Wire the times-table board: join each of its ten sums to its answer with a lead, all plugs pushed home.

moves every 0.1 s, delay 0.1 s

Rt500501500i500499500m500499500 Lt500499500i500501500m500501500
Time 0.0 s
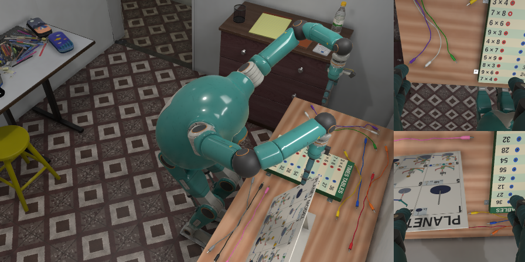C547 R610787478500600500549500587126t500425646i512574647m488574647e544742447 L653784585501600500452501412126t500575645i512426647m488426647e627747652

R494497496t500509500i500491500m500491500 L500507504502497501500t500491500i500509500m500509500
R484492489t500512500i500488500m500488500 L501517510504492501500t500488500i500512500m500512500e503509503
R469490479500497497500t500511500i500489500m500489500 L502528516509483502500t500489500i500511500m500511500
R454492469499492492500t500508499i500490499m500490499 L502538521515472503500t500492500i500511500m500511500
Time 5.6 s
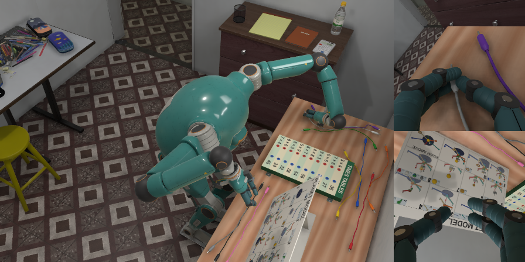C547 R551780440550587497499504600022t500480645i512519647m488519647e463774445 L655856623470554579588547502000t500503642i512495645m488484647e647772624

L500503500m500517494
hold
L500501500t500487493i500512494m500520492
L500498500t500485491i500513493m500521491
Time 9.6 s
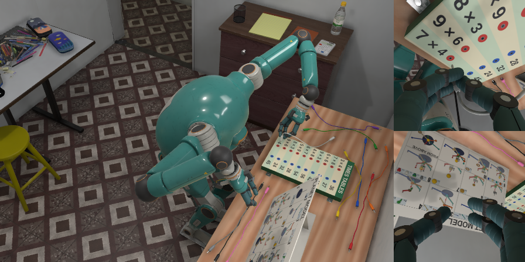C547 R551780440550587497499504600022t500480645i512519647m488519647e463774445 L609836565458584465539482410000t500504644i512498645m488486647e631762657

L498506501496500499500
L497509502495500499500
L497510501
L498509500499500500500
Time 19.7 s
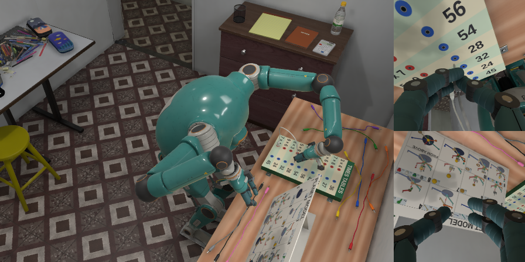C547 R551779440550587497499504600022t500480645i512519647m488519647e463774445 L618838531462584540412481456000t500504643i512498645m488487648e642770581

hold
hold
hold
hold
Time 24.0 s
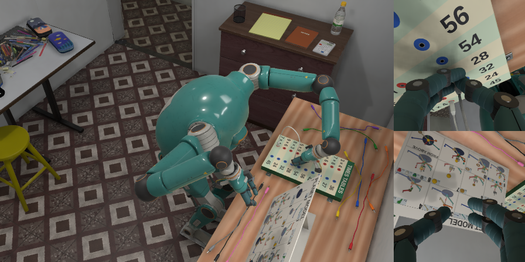C547 R551779440550587497499504600022t500480645i512519647m488519647e462773445 L617846532460585535413477456000t500503643i512500645m488488647e643774584

L501513501t500483490
Li500512493
hold
hold
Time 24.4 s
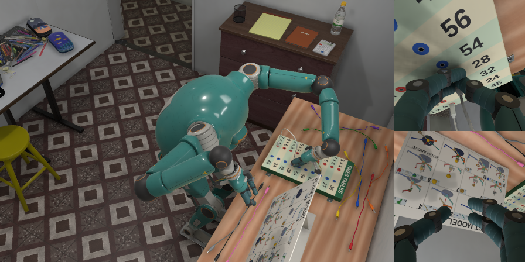C547 R551779440550587496499504600022t500480645i512519647m488519647e462773445 L617847532459584535413476456000t500504642i512500644m488489646e643775584

L500505501t500486492i500509494m500517492
L500500500t500497498i500498499m500507497
L500500500t500511502i500485502m500496499
L501500500t500516503i500482502m500492500
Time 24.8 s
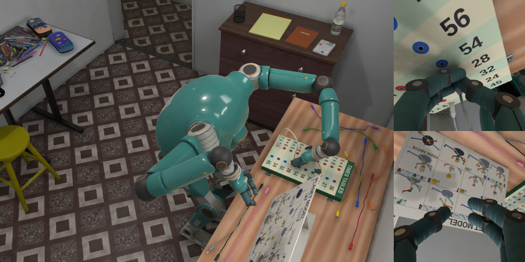C547 R551780440550587497499504600022t500480645i512519647m488519647e462773445 L616846532460584535413477456000t500504642i512499644m488489647e643775584

Lt500517503m500492500
L502498498t500511502i500491501
L504495496500500501500t500503501i500495501m500498500
L508490493
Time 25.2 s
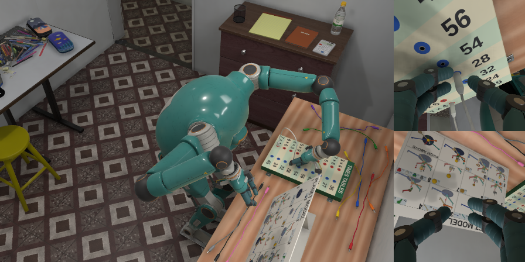C547 R551779440550587497499504600022t500480645i512519647m488519647e462773445 L617846532460585535413477456022t500521645i512483646m488481646e643775584

L521475484501499499500
L532461474503497497500e486483474
L534458473507492493500
L533462477511487489500
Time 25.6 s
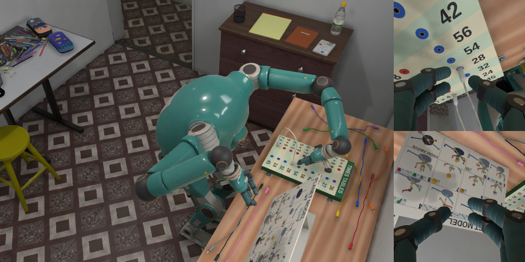C547 R551779440550587496499504600022t500480645i512519647m488519647e463773445 L626836525460584536414479454023t500520646i512481646m488481646e640771577

L533469492514483485500
L535480515517480481500e490485492
Re501501500 L531489526515481482500e498482505
L521496523510487487500e502488509
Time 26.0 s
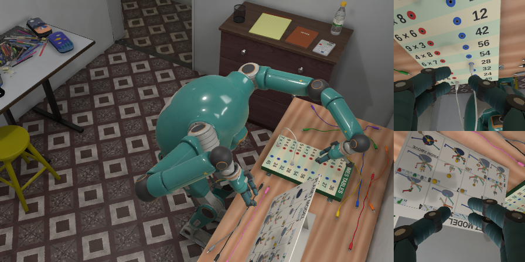C547 R551779439550587497499504600022t500480645i512519647m488519647e462773445 L641822522469584544427508432023t500520646i512481646m488481646e633765567

L510500514506493493500e503496506
L504499505e500496502
L501501501e500500500
hold
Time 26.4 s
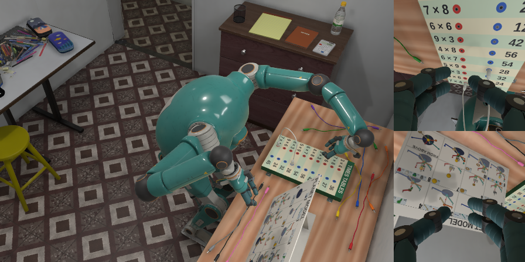C547 R551779440550587497499504600022t500480645i512519647m488519647e463773445 L647821529473583548439524425023t500520646i512481646m488481646e633762570

hold
B501498500
B503494500
B506487500
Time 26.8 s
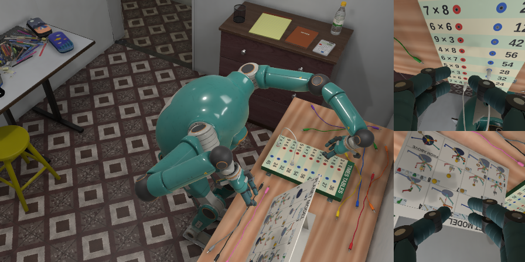C547 R551779440550587496499504600022t500480645i512519647m488519647e463773445 L647820529473583548439524425023t500520646i512481646m488481646e634762569

B510480500
B513475500
B515471500
B516468500
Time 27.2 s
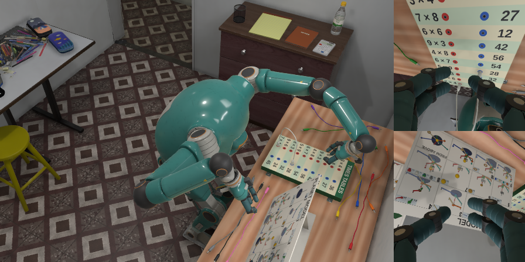C547 R551779431550587496499505600022t500480645i512519647m488519647e462773436 L647821520473583548438524425023t500520646i512481646m488481646e633762560

B516467500
B516467500
B516468500
B514471501
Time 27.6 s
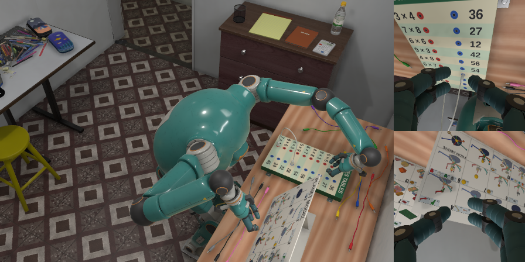C547 R550780414550587497499504600022t500480645i512519647m488519647e461773420 L646821504473583548438524425023t500520646i512481646m488481646e632762544

B512476501
B509481500
B506487499
B503494500
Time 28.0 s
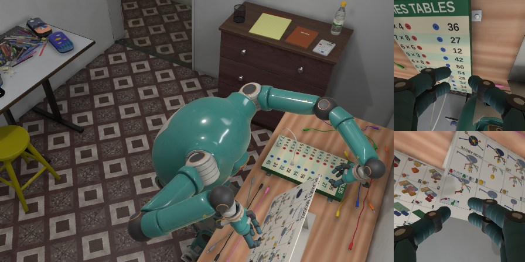C547 R550780402550587497499504600022t500480645i512519647m488519647e461773408 L645821491473583548439524425023t500520646i512481646m488481646e632762532

hold
hold
hold
hold
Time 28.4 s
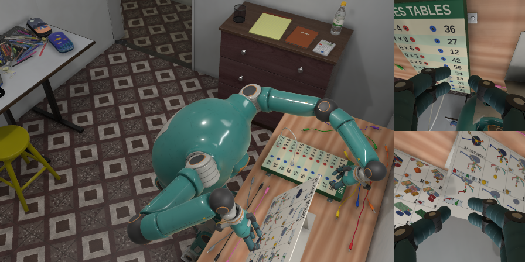C547 R550779400550587497499504600022t500480645i512519647m488519647e461773406 L645821490473583548439524425023t500520646i512481646m488481646e632762530

L506500508503496496500
L514500518507490490500
L522500529511484483500
L527500537514480478500
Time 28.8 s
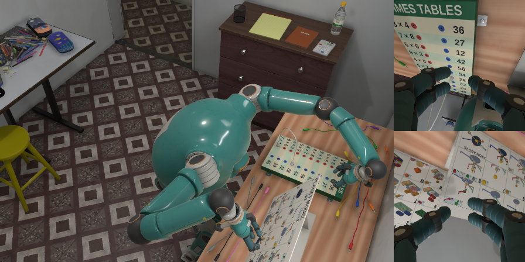C547 R550780400550587497499504600022t500480645i512519647m488519647e461773406 L648821494476583550446532422023t500520646i512481646m488481646e633761532

L530500541514478475500
L531501541513477473500
L531502540512478472500e503490515
L530503540512479472500e502492514
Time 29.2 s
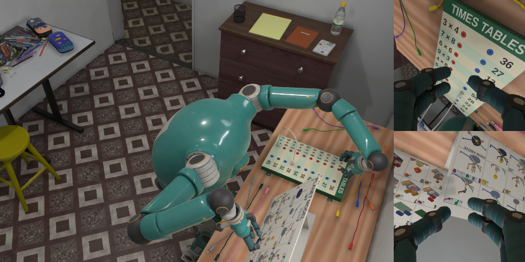C547 R550780400550587497499504600022t500480645i512519647m488519647e461773406 L662821511488579561490560420023t500520646i512481646m488481646e635757541

L530506541511480472500e502494513
L531510542509481471500
L531518541508482472500
L529527539507483473500e511517513
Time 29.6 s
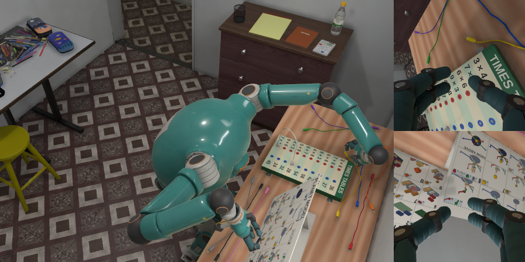C547 R550780400550587497499504600022t500480645i512519647m488519647e461773406 L676823530500571570541564435023t500520646i512481646m488481646e637754547

L523540532506486475500e513528511
L516549524505489479500e512535506
L508542516503494488500e508528503
L503526508
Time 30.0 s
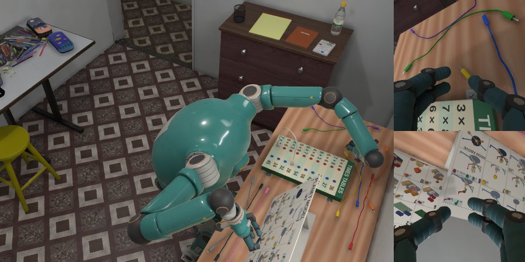C547 R550779400550587497499504600022t500480645i512519647m488519647e461773406 L686839544509563577575547453023t500520646i512481646m488481646e642765551

L500513504500500499500
hold
hold
hold
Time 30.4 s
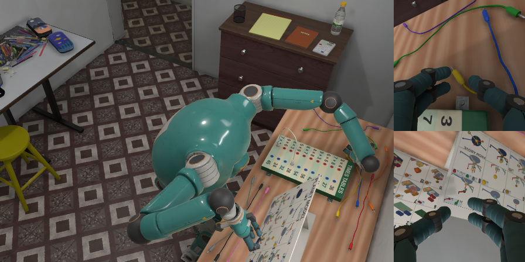C547 R550780400550587497499504600022t500480645i512519647m488519647e461773406 L687846547510562578577544455023t500520646i512481646m488481646e643770551

L499505506t500499500e503504508
L498510512500501500500t500494498i500503499m500503499e505507517
L499512513t500497500i500503500m500503500e503505515
L500510510499501500500t500496499m500503500
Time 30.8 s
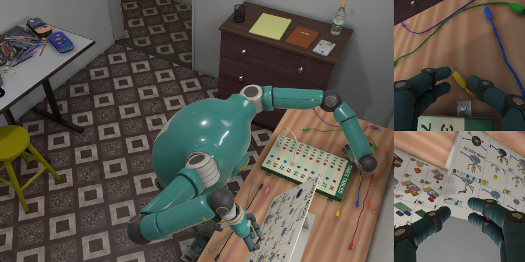C547 R550779400550587497499504600022t500480645i512519647m488519647e461773406 L687849550511562578577544454019t500518645i512482646m488482646e644771555

L499512508t500492497i500507498m500507498
L499512506t500496501i500504501m500504501
L500510503i500503501m500503501
L500508500t500500502i500502501m500502501
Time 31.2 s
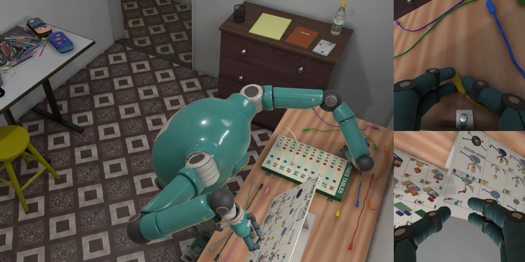C547 R550780400550587497499504600022t500480645i512519647m488519647e461773406 L687854553511563577576544453008t500511644i512487646m488487646e645773557

L499508500t500504501i500505500m500499500
L499509500i500505500
L499509500i500505500
L498509500i500505500
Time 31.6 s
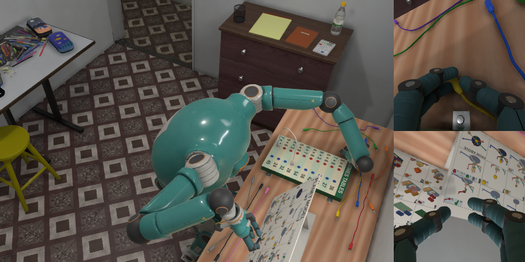C547 R549780400550587497499504600022t500480645i512519647m488519647e461773406 L687855553512562578577544454003t500508642i512491647m488484647e645774557

Lt500502502i500503499m500505499
Lt500496499i500506496m500510497
Lt500491496i500510494m500514494
Lm500515494
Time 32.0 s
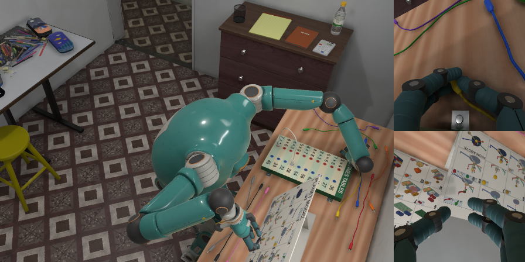C547 R549780400550587497499504600022t500480645i512519647m488519647e461773406 L687856553512562578577544453000t500505642i512496645m488484647e645775556

Lm500516495
Lm500515495
Lt500494498
hold
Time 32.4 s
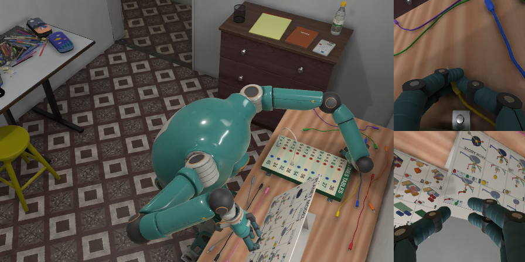C547 R549780400550587497499504600022t500480645i512519647m488519647e461773406 L687856553511562578577544454000t500504641i512498644m488484646e645775556

hold
hold
hold
L499491500498501503500
L499473500496503507500t500489495i500511495m500520492
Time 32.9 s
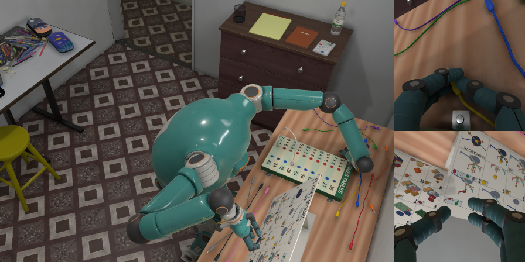C547 R549780400550587497499504600022t500480645i512519647m488519647e461773406 L687856553511562578577545454000t500503641i512498644m488484646e645775556

L498457501490507517500t500490495i500510496m500517493
L492452501483512529500t500492496i500507497m500515494
L484458501479515534500t500490495i500509496m500516493
L477469501477517534500t500488493i500510494m500518492
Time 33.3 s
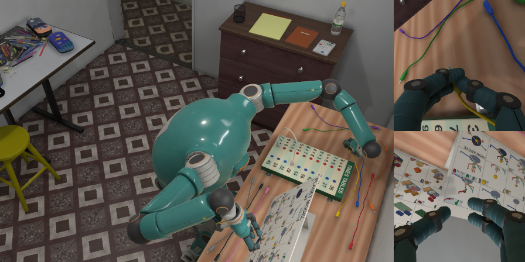C547 R550779400550587497499504600022t500480645i512519647m488519647e461773406 L685840553501574567557555439000t500504642i512499644m488486647e644763568

L470481500475519532500t500487492i500511493m500519491
L466490500473520530500t500486492i500512493m500520491
L464496501471520528500i500512494e492502540
L463499501470520527500t500487493e492505536
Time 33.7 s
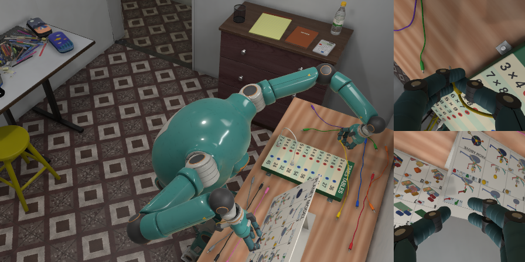C547 R550779400550587497499504600022t500480645i512519647m488519647e461773406 L672831553475588539510543410000t500503641i512499643m488486646e642759587

L462501501469520524500e491510537
L460504499467519521500e490511536
L454513492470516518500m500520491
L452518485475512513500t500486493
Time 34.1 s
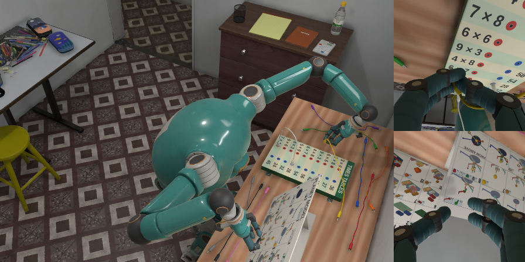C547 R550779400550587497499504600022t500480645i512519647m488519647e461773406 L654831552449586509472494404000t500503641i512500644m488487647e637762603

L462516485486507507500
L475511489495502503500
L487506495t500488494i500510495m500518492
L496502499t500493497i500506497m500513494
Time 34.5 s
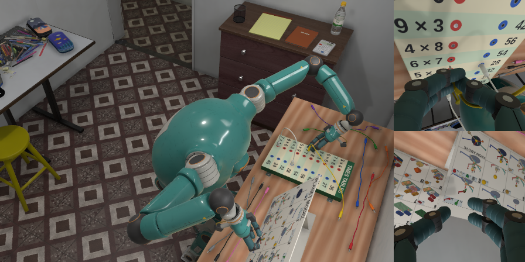C547 R550779400550587497499504600022t500480645i512519647m488519647e461773406 L637838546439579496463468413000t500503641i512500644m488487647e636766609

Lt500497499i500503499m500510496
hold
hold
L500501500
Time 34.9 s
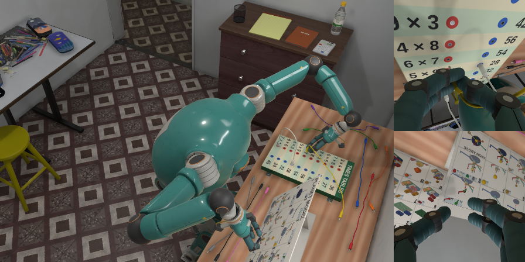C547 R550779400550587497499504600022t500480645i512519647m488519647e461773406 L636838546439579496464468413000t500505642i512499645m488486647e636766609

L501504500498500502500
L501507500496500504500
L501508500497500503500
L499508501
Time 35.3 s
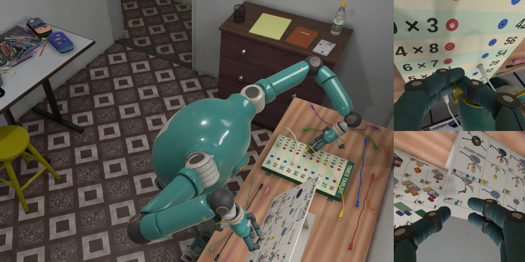C547 R550779400550587497499504600022t500480645i512519647m488519647e461773406 L636840546436577494465464413000t500505642i512498645m488486647e636767609

L497506501
L497505501
L499505500
L500505500
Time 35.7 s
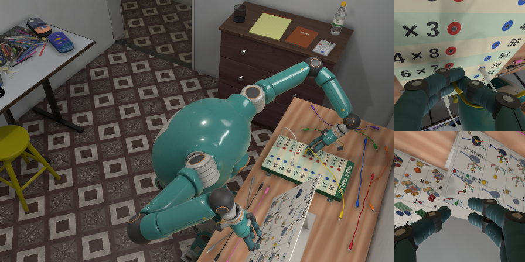C547 R550779400550587497499504600022t500480645i512519647m488519647e461773406 L635842546436576493465463414000t500505642i512498645m488486647e636768609

L500503500
hold
L500501500
hold
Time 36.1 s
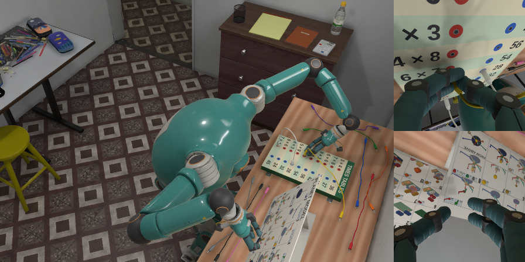C547 R550779400550587497499504600022t500480645i512519647m488519647e461773406 L635844546436576493465463414000t500505642i512498645m488486647e636769609

hold
L501504500
L501508500499500501500
L500512500
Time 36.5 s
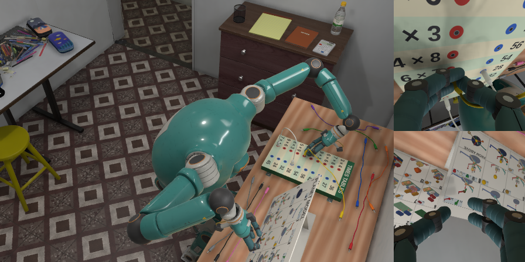C547 R550779400550587497499504600022t500480645i512519647m488519647e461773406 L635844546436576493465463414000t500505642i512498645m488486647e637769608

L500515500500500500500t500493497i500506497m500512495e503503495
L501515500t500490495i500507496m500513495e503503495
L500510498t500493497i500505497m500508497e502501496
L500509497t500498500i500499501m500503500e502502497
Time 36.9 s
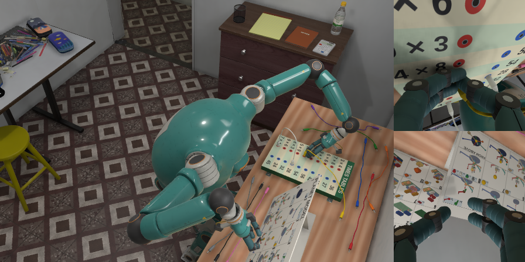C547 R550780401550587497499504600022t500480645i512519647m488519647e461773406 L636848547435575493465462414000t500504642i512501643m488491644e638770607

Lt500501501i500496502m500500501
hold
hold
L500504499
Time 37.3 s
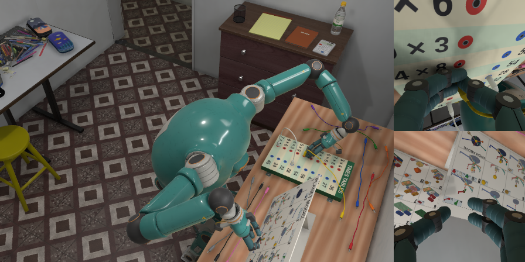C547 R549779401550587497499504600022t500480645i512519647m488519647e461773406 L636848547435576493465462414000t500506643i512501643m488491645e638770607

L500500500500500500500
L500500501t500502501i500494503m500499501
Lt500507502i500489503m500497501
Lt500510502i500486502m500495501
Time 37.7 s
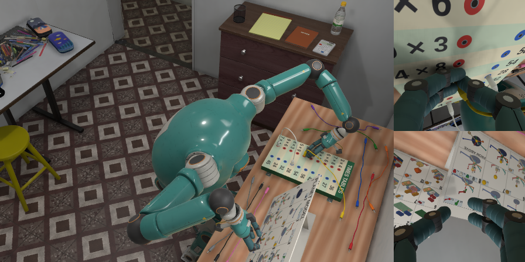C547 R550780400550587497499504600022t500480645i512519647m488519647e461773406 L636848547435576493465462414000t500506643i512500644m488491645e637770607

L499501500i500485503m500494501
Li500484504m500496501
Li500483505
Li500482505
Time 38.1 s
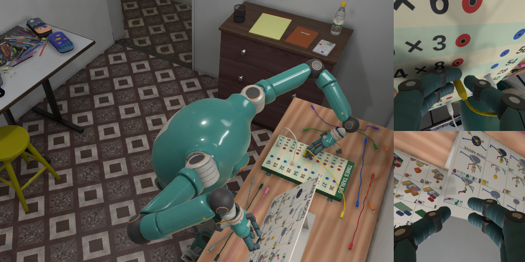C547 R550779400550587497499504600022t500480645i512519647m488519647e461773406 L636847546435576493465462414008t500515645i512495643m488485646e637770607

Li500481505
L501502502i500480505
L501500502i500479506
L500498502i500479506
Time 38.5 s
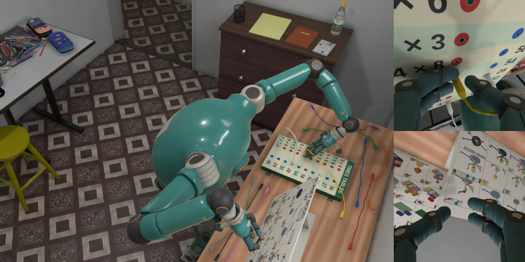C547 R550780400550587497499504600022t500480645i512519647m488519647e461773406 L636847546435576493465462414011t500516645i512491644m488485647e637770607

L500497501t500497500i500491504m500504500
L500499501t500496500i500500502m500505500
Lt500496500i500504500m500505500
Lt500496500i500506500m500505500
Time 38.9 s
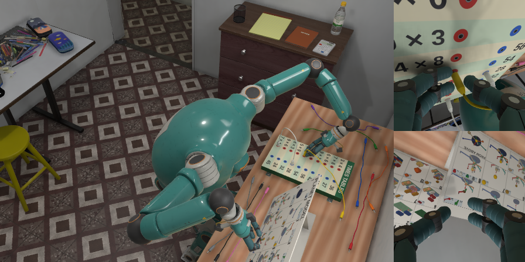C547 R550780400550587497499504600022t500480645i512519647m488519647e461773406 L636846547435576493465462414012t500514645i512483647m488487647e637769608

Lt500496501i500506500m500505500
Lt500496500i500506500m500506500
Lt500501500i500506500m500500499
Li500506499m500500499
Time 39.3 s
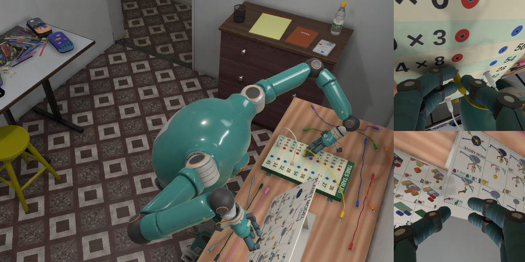C547 R550779400550587497499504600022t500480645i512519647m488519647e461773406 L636846547435576493465462414003t500510646i512490647m488491648e637769608

Li500506500
Li500506500
Li500505500
Lt500494498i500503498m500505498
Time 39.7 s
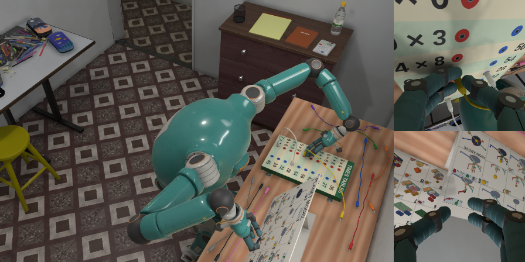C547 R550779400550587497499504600022t500480645i512519647m488519647e461773406 L636846547435576493465462414002t500512646i512496647m488490647e637769608

Lt500493498i500503498m500506498
hold
hold
hold
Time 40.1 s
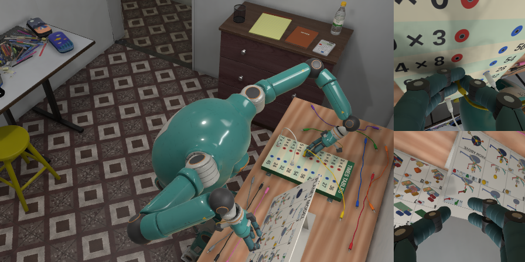C547 R550779400550587497499504600022t500480645i512519647m488519647e461773406 L636846547435576493465462414000t500509645i512499646m488491647e637769608

L500499502m500506498
L500498503
L500499504
L500499504t500495498
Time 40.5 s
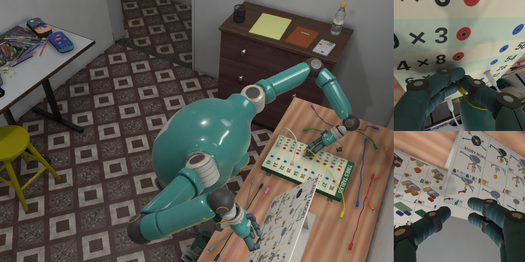C547 R550780400550587497499504600022t500480645i512519647m488519647e461773406 L636845547435576493465462414000t500509645i512499646m488491647e637769609

Lt500494497i500503498m500507497
Lt500493497i500504498
Lt500492497m500507497
Lt500492496i500505498m500508497
